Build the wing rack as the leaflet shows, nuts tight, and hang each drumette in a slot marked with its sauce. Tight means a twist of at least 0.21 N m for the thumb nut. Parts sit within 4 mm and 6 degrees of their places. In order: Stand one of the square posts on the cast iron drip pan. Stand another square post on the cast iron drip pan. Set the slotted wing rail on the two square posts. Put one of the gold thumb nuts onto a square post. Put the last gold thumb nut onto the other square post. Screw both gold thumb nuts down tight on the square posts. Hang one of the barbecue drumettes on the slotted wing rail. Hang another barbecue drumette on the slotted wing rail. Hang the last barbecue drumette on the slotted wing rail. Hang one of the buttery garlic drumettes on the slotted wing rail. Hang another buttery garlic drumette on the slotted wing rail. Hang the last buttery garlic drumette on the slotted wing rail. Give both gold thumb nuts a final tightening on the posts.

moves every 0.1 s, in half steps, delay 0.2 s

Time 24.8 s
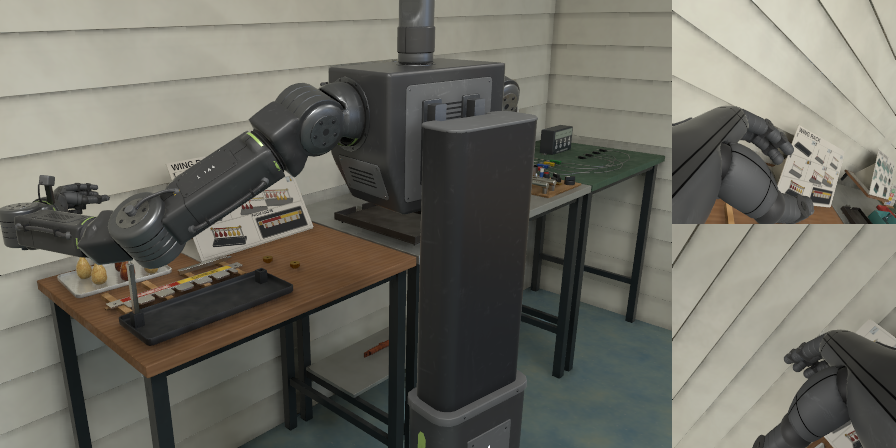C519 R495546653403494475475500597081t513490603i518589604m503590605r489590602l476588586e578608613 L377588568573511567566509426040t513487605i520434606m505435605r492466555l482467550e424581492

B545494492
B542494492
B535496494
B525497496
B512499498
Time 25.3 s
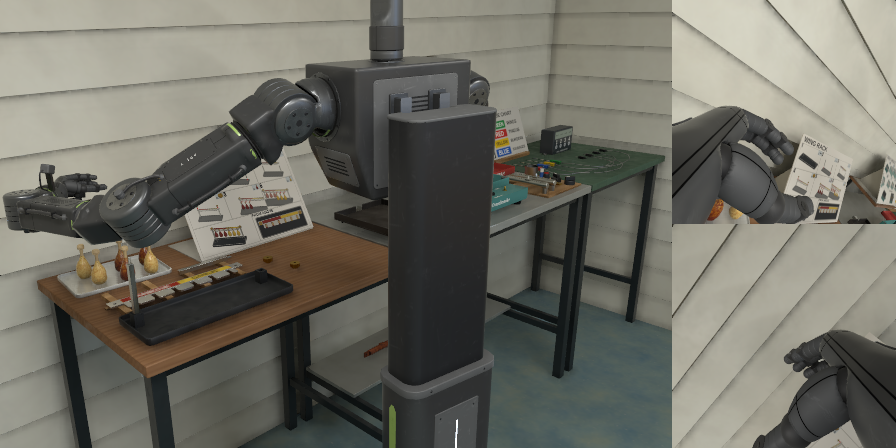C519 R487548678403494478477502597081t513490603i518589604m503590605r489590602l476588586e570608632 L366589596575512565564508424040t513487605i520434606m505435605r492466555l482467550e413581515

hold
hold
hold
hold
hold
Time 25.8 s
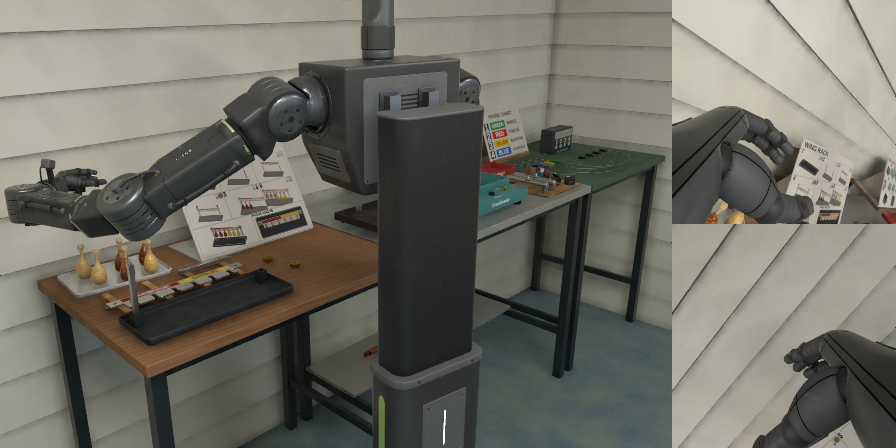C519 R486546680403494478478501598081t513490603i518589604m503590605r489590602l476588586e569608635 L365588598576511564564509423040t513487605i520434606m505435605r492466555l482467550e412581518

hold
hold
hold
L504496496
hold
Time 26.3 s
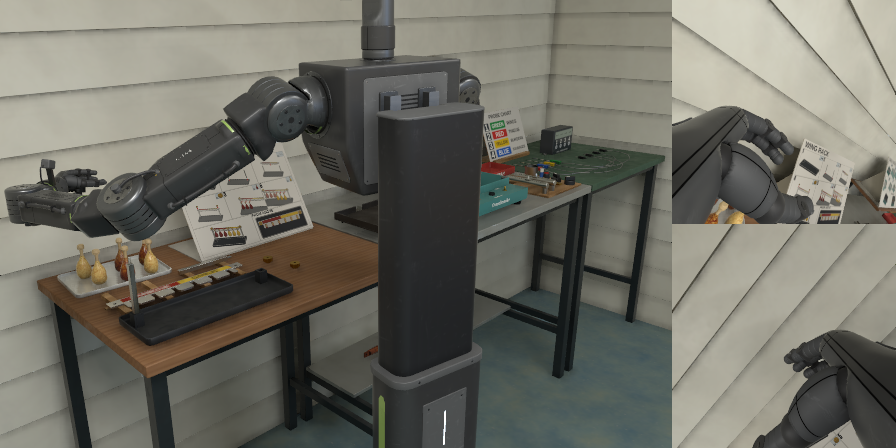C519 R486547682403494478478501598081t513490603i518589604m503590605r489590602l476588586e569608635 L364588599576512564564508423040t513487605i520434606m505435605r492466555l482467550e411581518

hold
L513510513493500508500
L526522528485498517500
L541536545476498526500
L552546558470496534500
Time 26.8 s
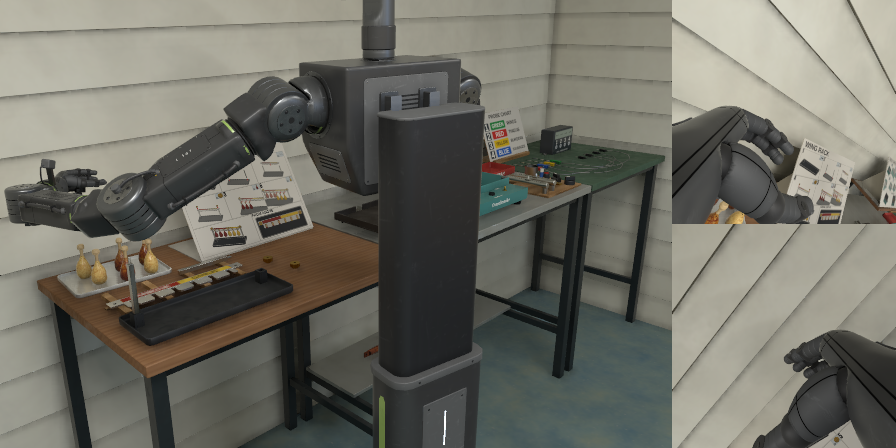C519 R486547681403494478478501598081t513490603i518589604m503590605r489590602l476588586e569608635 L366590601575517564564508423040t513487605i520434606m505435605r492466555l482467550e412581518

L559554568463496539500
L563560575461496541500
L565562577459496543500
L565562577459496543500
L563560575461496543500
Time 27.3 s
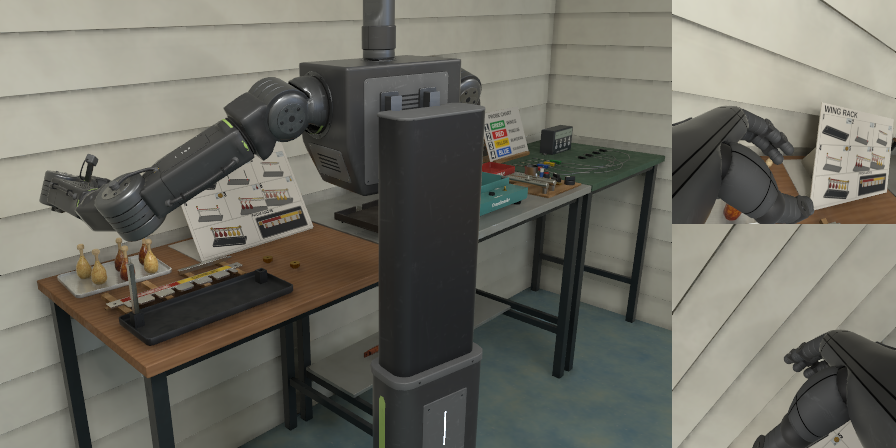C519 R486547681403494478478501598081t513490603i518589604m503590605r489590602l476588586e569608635 L377603615565550557563505423040t513487605i520434606m505435605r492466555l482467550e411578516

L561558573463496541500
L561556571465496540500
L559556570465496540500
L561558574463496541500
L563562579461496543500
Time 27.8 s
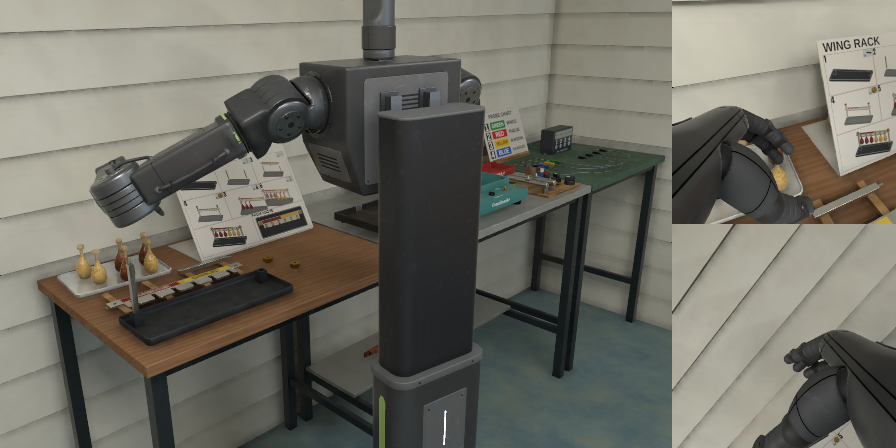C519 R486547681403494478478501598081t513490603i518589604m503590605r489590602l476588586e569608635 L391620633540584536564502423040t513487605i520434606m505435605r492466555l482467550e408577526

L564564581461496545500
L564566581461496545500
L565566579461496545500
L561568574463496543500
L554570562467496536500
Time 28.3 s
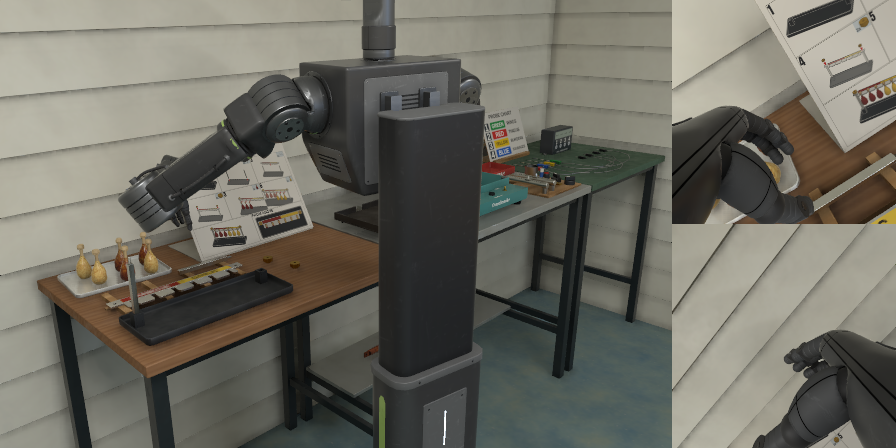C519 R486547682403494478478501598081t513490603i518589604m503590605r489590602l476588586e569608635 L404635650509599508566500425040t513487605i520434606m505435605r492466555l482467550e415588552

L541574545474498528500
L522572524483498519500
L510564507491500511500
L502542496
L500520494
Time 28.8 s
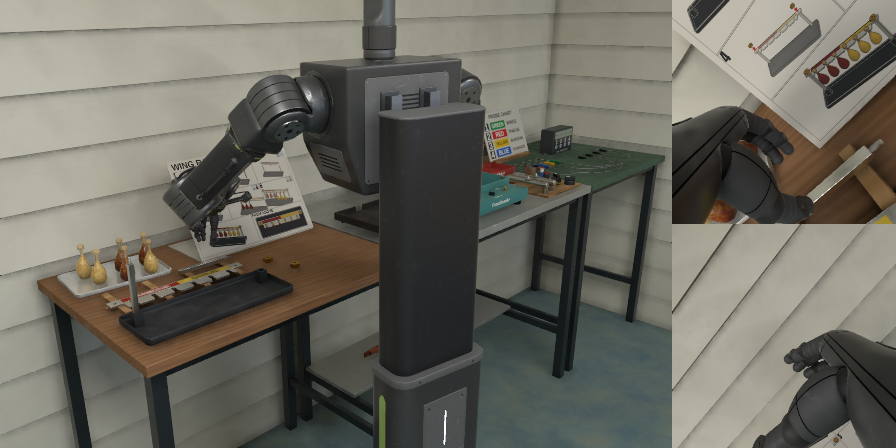C519 R486547682403494478478501598081t513490603i518589604m503590605r489590602l476588586e569608635 L411651659489599490567500426040t513487605i520434606m505435605r492466555l482467550e427593571

hold
hold
L500500498
L500502498t500497500i500504500m500503500
L496514494t500494500i500506500m500505500e500496506
L491528489i500507500m500505500
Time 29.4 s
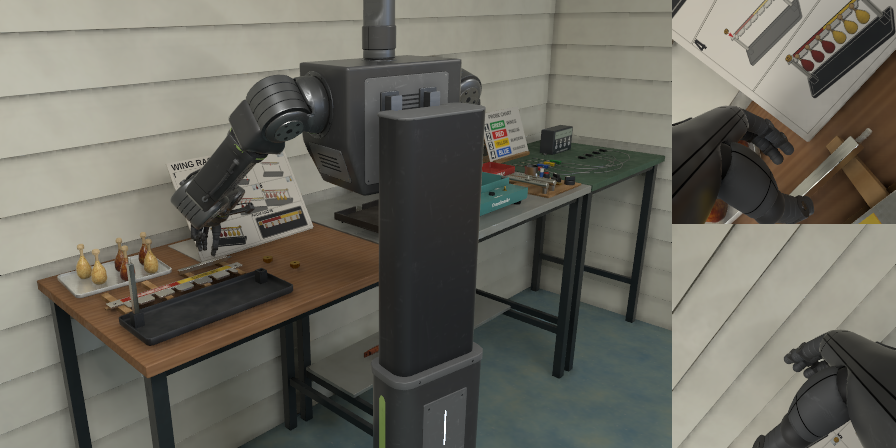C519 R486547682403494478478501598081t513490603i518589604m503590605r489590602l476588586e569608635 L411654659488599490567500426040t513487605i520434606m505435605r492466555l482467550e429594572

L489536489t500495500m500504500
L493536489t500493499i500505499m500504499
L496530494500498500500t500498500i500500499m500501500
L498524494
L498514496i500498500
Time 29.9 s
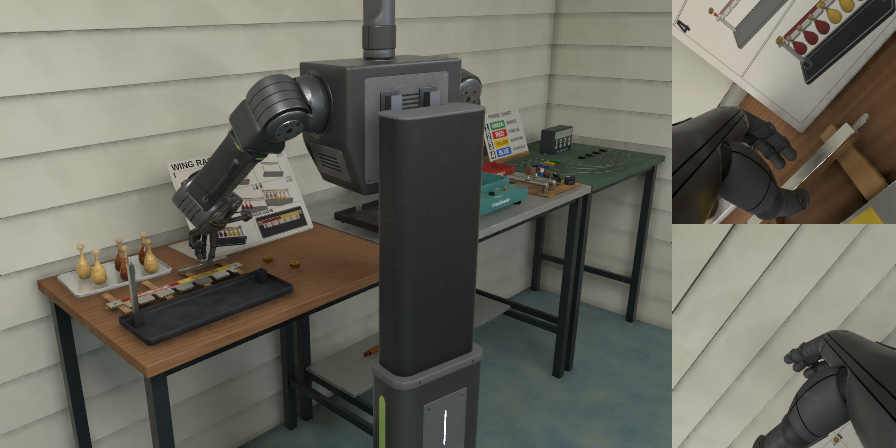C519 R486547682403494478478501598081t513490603i518589604m503590605r489590602l476588586e569608635 L409662657488599489567500426023t513478604i520443605m505442605r492466555l482467550e430595572

hold
hold
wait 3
L498500498
hold
hold
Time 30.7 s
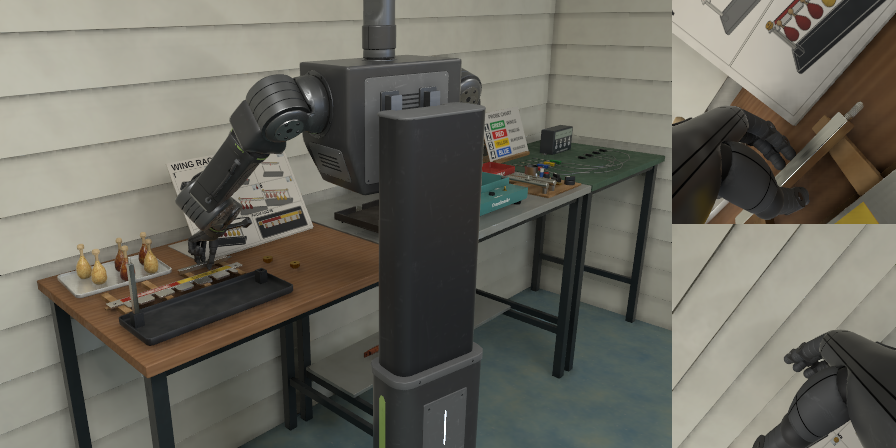C519 R486547682403494478478501598081t513490603i518589604m503590605r489590602l476588586e569608635 L408664657488599489568500426026t513480605i520441605m505441605r492466555l482467550e431595572

hold
Lt500492500i498505501m498506500
Lt501486499m498507500
Lt501486498i499505500m499508499
Lt501491499i500508499m500508498
Lt501489497i500508498m500509497
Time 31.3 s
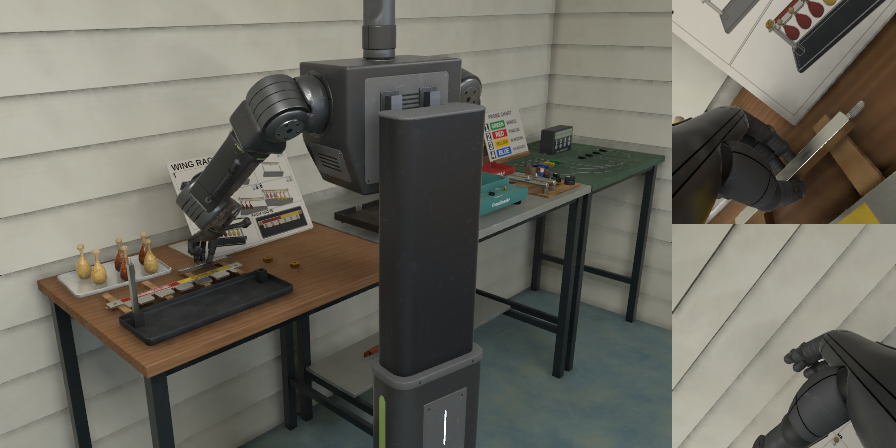C519 R486547682403494478478501598081t513490603i518589604m503590605r489590602l476588586e569608635 L408664657488599489568500426009t514469604i518446606m503447606r492466555l482467550e431595572

Lt501484495i499508498
Lt502479493i499509498
Lt501478492
Lt501478491
Lt500479491
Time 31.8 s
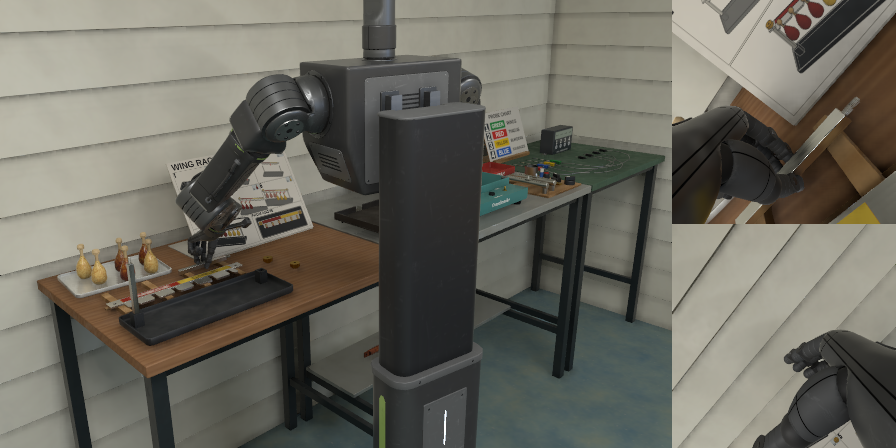C519 R486547682403494478478501598081t513490603i518589604m503590605r489590602l476588586e569608635 L408664657488599489568500426007t513467605i518448607m502448606r492466555l482467550e431595572

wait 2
L502484496
L502466496
L502448498
L502440498
L502444498
